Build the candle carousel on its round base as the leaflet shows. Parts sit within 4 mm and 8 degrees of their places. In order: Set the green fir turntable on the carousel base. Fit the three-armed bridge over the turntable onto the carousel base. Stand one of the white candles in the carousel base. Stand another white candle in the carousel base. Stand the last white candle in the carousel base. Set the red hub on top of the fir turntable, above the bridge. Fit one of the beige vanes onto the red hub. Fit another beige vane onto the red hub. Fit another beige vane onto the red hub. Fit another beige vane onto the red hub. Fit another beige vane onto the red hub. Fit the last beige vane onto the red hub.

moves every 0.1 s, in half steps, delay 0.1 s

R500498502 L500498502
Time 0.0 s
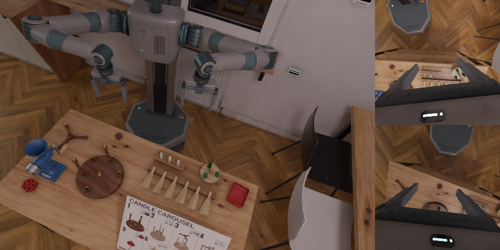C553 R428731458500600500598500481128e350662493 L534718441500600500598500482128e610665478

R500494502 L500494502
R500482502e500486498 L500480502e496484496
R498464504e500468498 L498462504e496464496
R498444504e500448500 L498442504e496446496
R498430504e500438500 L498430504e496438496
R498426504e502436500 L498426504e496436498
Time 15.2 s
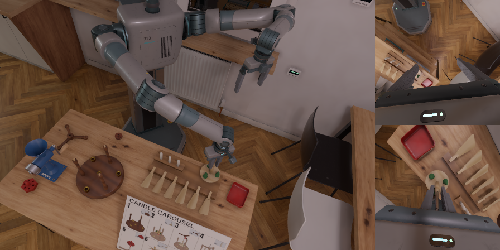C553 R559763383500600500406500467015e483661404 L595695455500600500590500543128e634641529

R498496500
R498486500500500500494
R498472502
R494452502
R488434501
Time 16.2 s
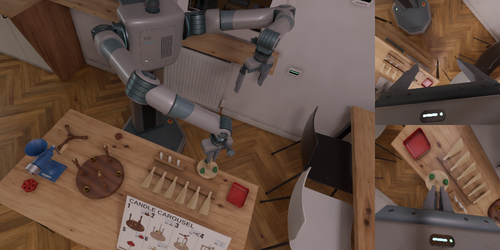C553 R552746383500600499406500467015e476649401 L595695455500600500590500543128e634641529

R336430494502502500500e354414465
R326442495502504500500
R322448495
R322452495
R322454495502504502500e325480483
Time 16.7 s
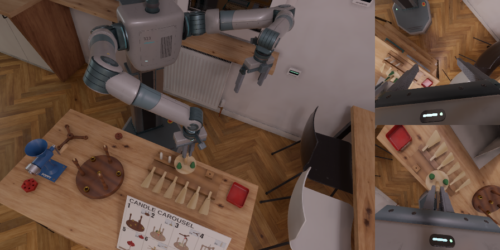C553 R520734381501600500405501469015e446631394 L595695455500600500590500543128e634642529

R320454493e322488493
R320456493e314506498
R318454493502504502500e313512510
R318456493e316518520
R320454493
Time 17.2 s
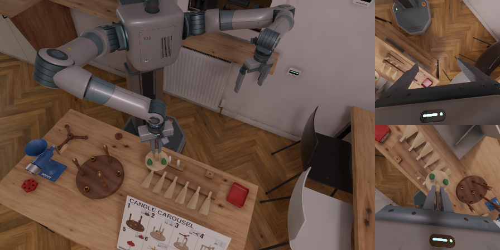C553 R486725380500600500404501471015e411628394 L595695455500600500590500543128e634642530

R320456493500502502500e320536543
R320456495500504502500e324544553
R320456493e331548564
R324456493502504500500e344542573
R330458493
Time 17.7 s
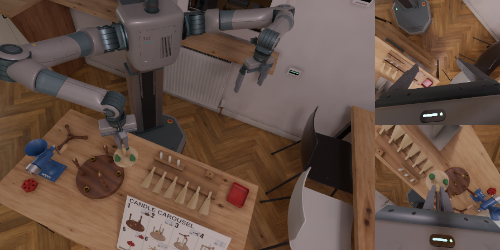C553 R452717379501600500404501473015e375634403 L595695455500600500590500543128e634642529

R344464494
R362470496
R386476496
R410482497
R438492499
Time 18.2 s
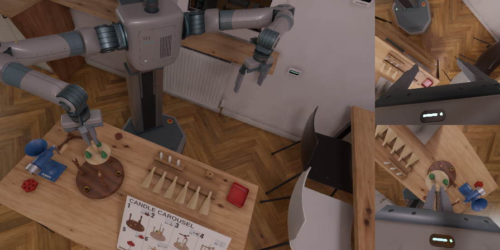C553 R426711378501600501404501474015e350643418 L595695455500600500590500543128e634642529

R462500501
R482504501
R492504501
R498502502
hold
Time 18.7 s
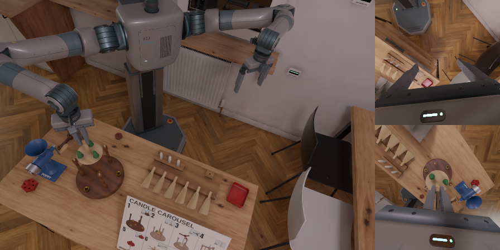C553 R418711377501600501404501474015e345647422 L595695455500600500590500543128e634642529

hold
hold
hold
hold
R504498504
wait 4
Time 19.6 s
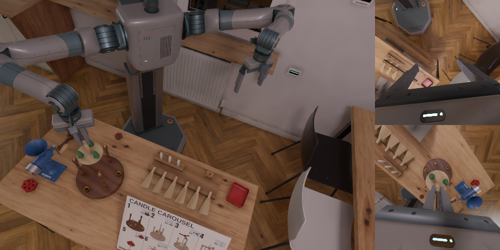C553 R418711378500600501404501474015e345647421 L595695455500600500590500543128e634642529

R502510504498500502500
R502528504
R504562504
R504590502
R502614502
R500626502500498500500e507552482
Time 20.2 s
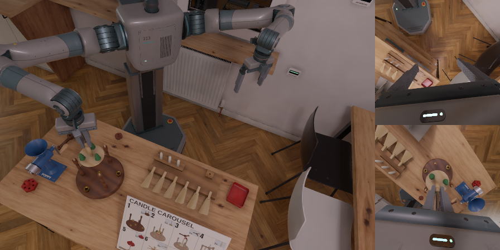C553 R419719378499600500404499474015e345649421 L595695455500600500590500543128e634642529

R500628504
R498620504
R500600504
R500580504
R500556504
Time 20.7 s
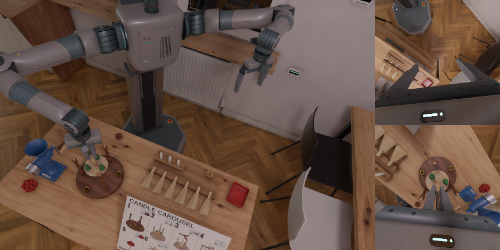C553 R419743378499600501404499473015e346658418 L595695455500600500590500543128e634642529

R500536502
R500520502
R500510502
hold
hold
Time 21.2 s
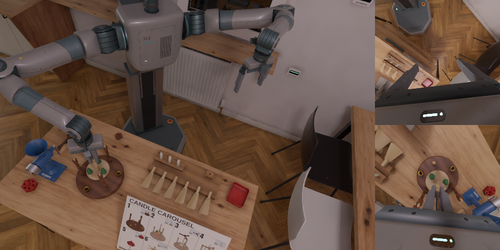C553 R419751378499600500404499473015e347660417 L595695455500600500590500543128e634642529

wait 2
R500498502
R498502500
R498504500
R498508500
R498510502
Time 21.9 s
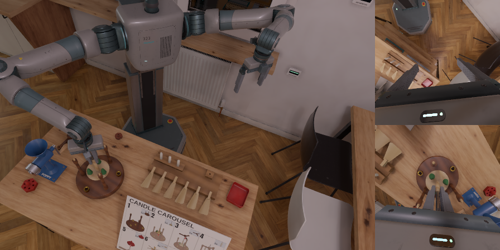C553 R418752378499600501404499473015e347661417 L595695455500600500590500543128e634642529

R500512502
R500512502
R500512502
R500512502
R500512504
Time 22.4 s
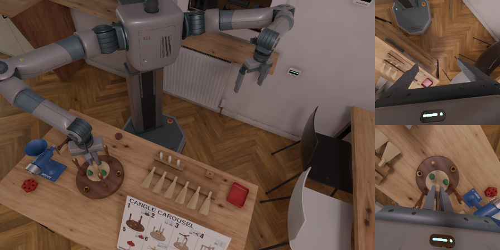C553 R418755377499600500404499473015e348661416 L595695455500600500590500543128e634642529

R500512502
R500512502
R500512502
R498512504
R498508504
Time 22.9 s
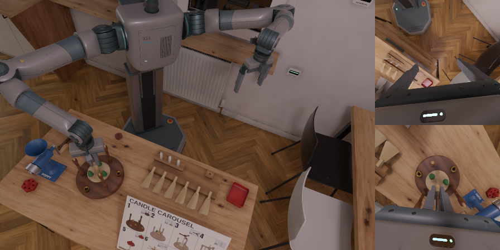C553 R418758377499600500404499473015e348662416 L595695455500600500590500543128e634642529

hold
R500502502
hold
hold
R500498502
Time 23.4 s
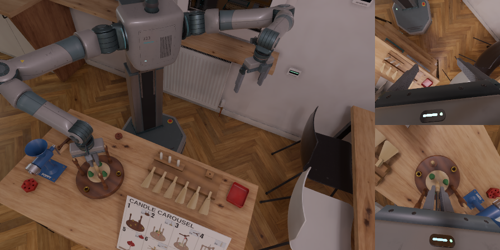C553 R418758378499600500404499473015e348662416 L595695455500600500590500543128e634642529

hold
hold
hold
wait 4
R500498502500500500540
R500498502500500500540
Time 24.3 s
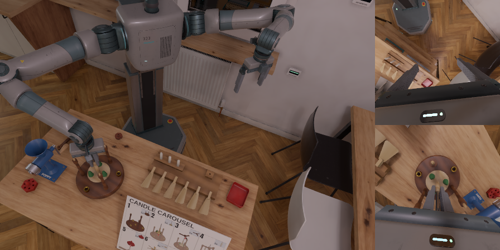C553 R418758378499600500404499473020e348662416 L595695455500600500590500543128e634642529

R500498502500500500527
hold
hold
R500492502
R500482502
R500464502
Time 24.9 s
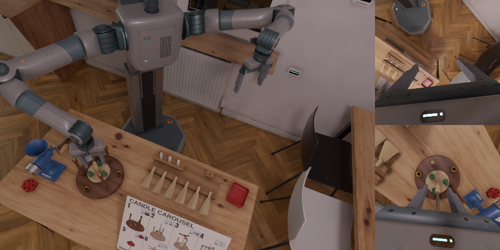C553 R418758378499600501404499473062e348662416 L595695455500600500590500543128e634642529

R500442504
R500424504
R500414502
R500410502
R500410502
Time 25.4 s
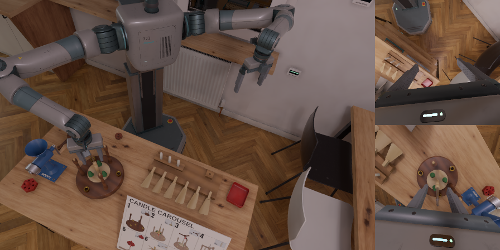C553 R418748378499600500404499473062e346660418 L595695455500600500590500543128e634642529

R500410502e498474506
R500410504e500472504
R498412506
R493418512
R480432521
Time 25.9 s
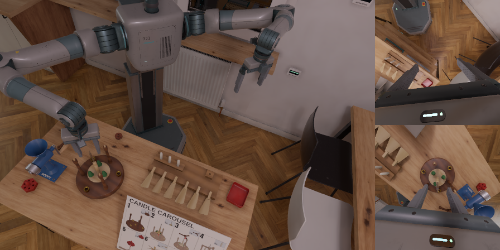C553 R418730378499600500404500473062e345656420 L595695455500600500590500543128e634642529

R467448536
R448472558500496500500
R426494583500494500500
R406518603500490500500
R393538616500488500500
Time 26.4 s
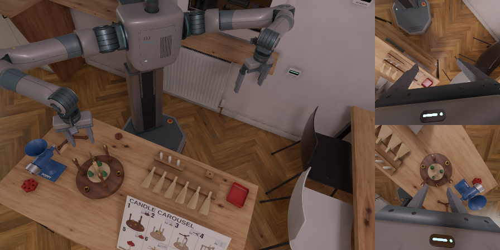C553 R411721385499600500404500471062e338659428 L595695455500600500590500543128e634642529

R387556622500486500500e419608646
R387570624502484500500e430620659
R389584622502484500500e443622674
R395594619502484500500e458614683
R402610611502484500500e472600688
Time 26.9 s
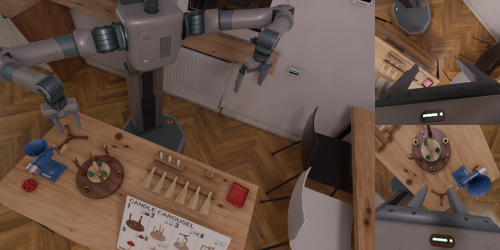C553 R390732408500600500407500463062e322680457 L595695455500600500590500543128e634642529

R410622604500484502500e486582685
R419632592500484502500e497566676
R428638581500486502500e507550655
R441634568500488500500e513536627
R452626555500490500500e515530599
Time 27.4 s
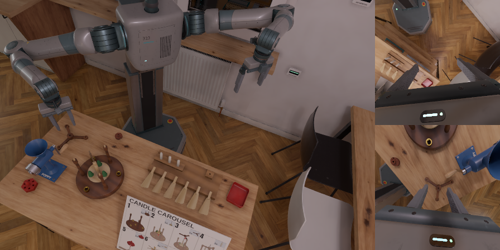C553 R373756427500600500412500453062e319697493 L595695455500600500590500543128e634642529

R467608540e513524567
R478590524e511522539
R489568513e509518519
R496548506
R498530504
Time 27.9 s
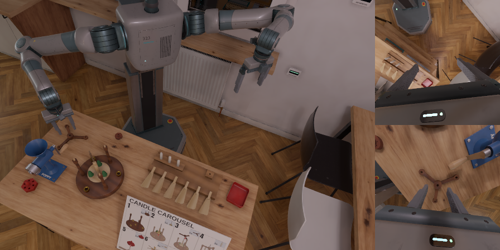C553 R366777435500600500414500449062e322702507 L595695455500600500590500543128e634642529

R500516502
hold
hold
hold
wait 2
R500498500
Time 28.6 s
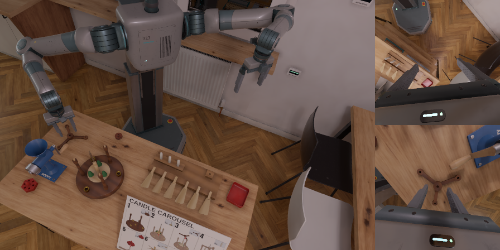C553 R366782435500600500414500449062e322703507 L595695455500600500590500543128e634642529

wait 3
R500508502500500500490
R500520502
R498536502e506516494
R498544502
R498542500
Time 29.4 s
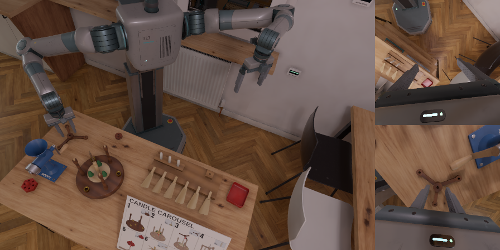C553 R366784435500600500414500449052e322703507 L595695455500600500590500543128e634642529

R500532502
R500518502
R500508502
hold
hold
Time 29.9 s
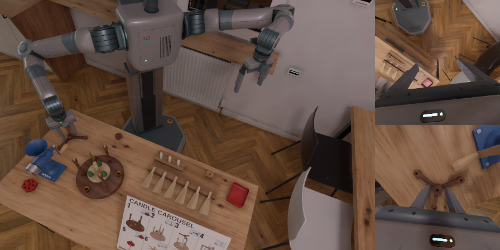C553 R366790435500600500414500449052e323706506 L595695455500600500590500543128e634642529

hold
R500498502500502500476
hold
hold
hold
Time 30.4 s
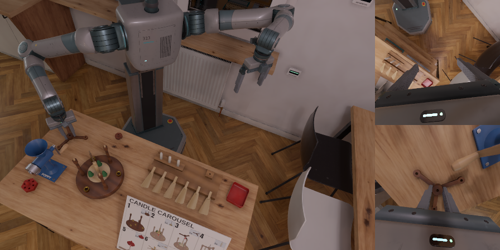C553 R366790435500600500414500450033e323706506 L595695455500600500590500543128e634642529

R500492502
R500482502500500500494
R500460500e496490502
R502432500500502500500e494482502
R504398496500508500500e490476499
R511368493500518500500e487470487
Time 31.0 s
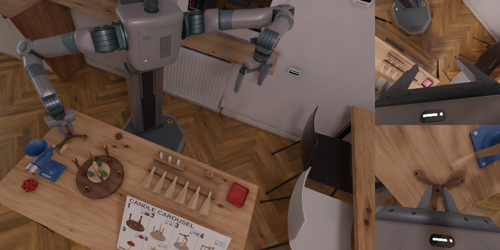C553 R366786435500600500413500450033e323705507 L595695455500600500590500543128e634642529

R515346485500530500500e481450462
R526334476500540500500e475434438
R537332463502548500500e471410402
R550336450502552500500e475402376
R565348435502554500500e485400348
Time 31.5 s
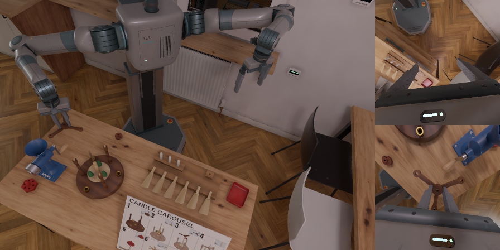C553 R369757431500600499405500468033e319695500 L595695455500600500590500543128e634642529

R578360422500554500500e500412332
R591376408500554500500e516426317
R602390397500554500500e535432304
R606404390500554500500
R611414386500554500500
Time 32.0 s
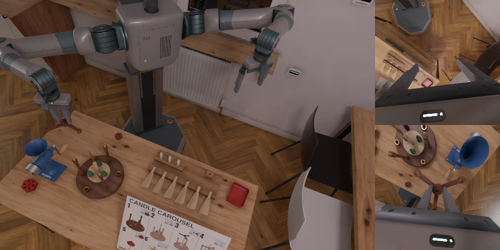C553 R383731415500600500400500504033e319678468 L595695455500600500590500543128e634642529

R611426386500552500500
R610440390498548498500
R604460397498540498500
R593482407498532500500e578448389
R580498418498522500500e571458409
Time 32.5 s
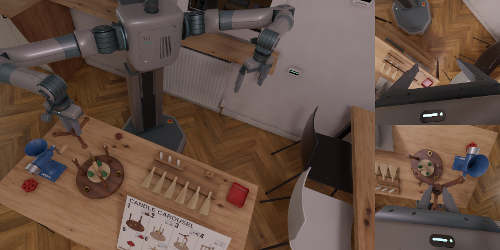C553 R402718395500600501406500535033e332665435 L595695455500600500590500543128e634642529

R567508431498514500500e562470426
R550516448e546486447
R535522466e533492464
R519526481e520498479
R509524493e511502489
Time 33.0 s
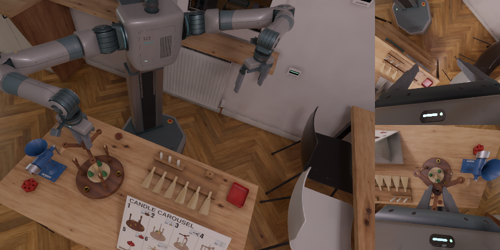C553 R417718379500600501411500546033e343659421 L595695455500600500590500543128e634642529

R502520498
R500512502
R500506502
hold
hold
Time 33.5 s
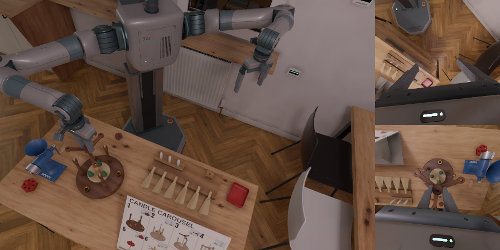C553 R418723377500600500411500546033e344660420 L595695455500600500590500543128e634642529

hold
R498504502
R498512502498502500500
R496522502
R498526502
R500530502
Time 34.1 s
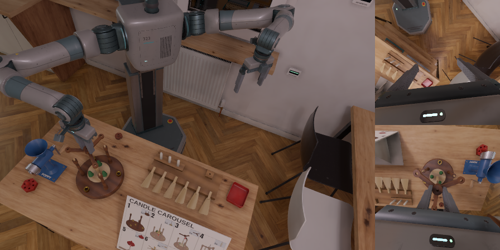C553 R418724377500600500412500547033e344661420 L595695455500600500590500543128e634642529

R500534502
R500544504
R500552504
R500556504
R502552502
